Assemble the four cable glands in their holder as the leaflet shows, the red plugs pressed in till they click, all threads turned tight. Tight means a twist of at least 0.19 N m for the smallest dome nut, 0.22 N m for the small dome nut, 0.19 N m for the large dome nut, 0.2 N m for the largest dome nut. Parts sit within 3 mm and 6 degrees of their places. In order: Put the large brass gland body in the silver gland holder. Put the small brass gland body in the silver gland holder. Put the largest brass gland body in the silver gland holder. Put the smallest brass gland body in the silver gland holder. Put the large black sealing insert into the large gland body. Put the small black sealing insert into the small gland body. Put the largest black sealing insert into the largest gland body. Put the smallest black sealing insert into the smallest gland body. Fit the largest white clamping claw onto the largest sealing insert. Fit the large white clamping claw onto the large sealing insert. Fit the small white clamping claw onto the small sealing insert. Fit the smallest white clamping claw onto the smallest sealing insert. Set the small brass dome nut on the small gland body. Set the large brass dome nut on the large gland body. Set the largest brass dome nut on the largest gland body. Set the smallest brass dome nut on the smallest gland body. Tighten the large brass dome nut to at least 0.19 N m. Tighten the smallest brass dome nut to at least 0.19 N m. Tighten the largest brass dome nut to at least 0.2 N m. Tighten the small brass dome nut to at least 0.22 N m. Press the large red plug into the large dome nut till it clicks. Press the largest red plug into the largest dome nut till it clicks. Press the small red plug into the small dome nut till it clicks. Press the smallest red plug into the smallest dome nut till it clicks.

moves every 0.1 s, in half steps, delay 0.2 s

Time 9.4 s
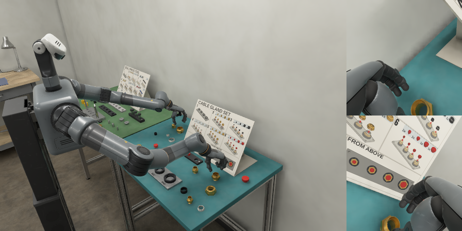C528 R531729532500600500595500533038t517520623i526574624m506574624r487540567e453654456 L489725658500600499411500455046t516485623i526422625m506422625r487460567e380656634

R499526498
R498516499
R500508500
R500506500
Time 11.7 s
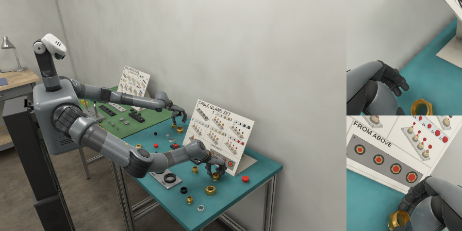C528 R531735532500600500594500534028t517522624i525567625m506567624r487540567e452657459 L489725658500600499411499455046t516485623i526422625m506422625r487460567e380656634

R500496500r500500497
R500490500i499493498m500494498r500500497
R496478501500496500500r500500497
R489464501500490500500r500500497
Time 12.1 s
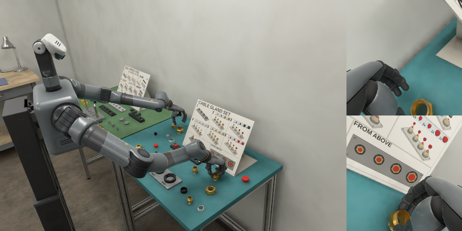C528 R531735532500600500594500534025t517526623i525567625m506567624r487540564e452657458 L489725658500600499411500455046t516485623i526422625m506422625r487460567e380656634

R473458507500484500500r500500497
R451460513500478500500
R430464520500474500500r500501497
R414472524500474500500e492476462
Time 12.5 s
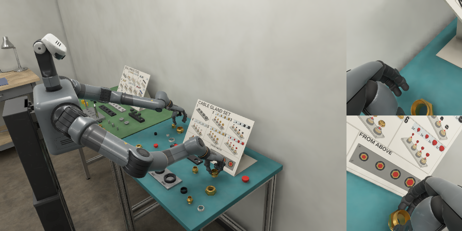C528 R528729533500600500592500540024t517526623i525567624m506567624r487540560e452654454 L489725658500600499411499455046t516485623i526422625m506422625r487460567e380656634

R405478527499474502500
R405484527499474502500r500501499
R403488527499472502500
R403492527499474502500
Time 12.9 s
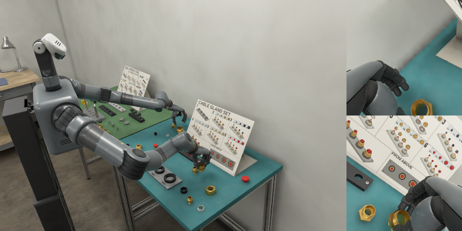C528 R508722539500600500581500559024t517526623i525567624m506567624r487542557e449649445 L489725658500600499411499455046t516485623i526422625m506422625r487460567e380656634

R403494529500474500500
R401496528500474500500
R403498529499474502500e497502495
R405502527499474502500e498504499
